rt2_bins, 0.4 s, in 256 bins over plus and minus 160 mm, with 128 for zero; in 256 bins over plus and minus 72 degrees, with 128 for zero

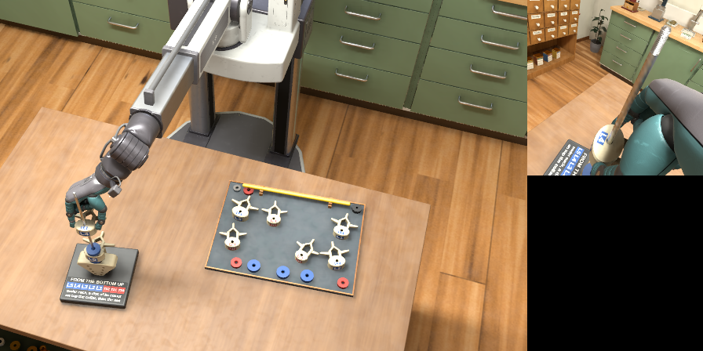R 851 -63 241, 36 6 -93, 23 -97 2, 23, tips 15 16 122, 15 76 123, 7 32 70, -8 28 64, -17 31 57. Base. Camera 1570 564 1615, -58 -15 -80, -29 96 3

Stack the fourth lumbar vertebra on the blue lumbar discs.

0 128 128 77 128 128 128 233 128 128 128 128 128 128 128 128 128 128 128 128 128 128 128 128 128 128
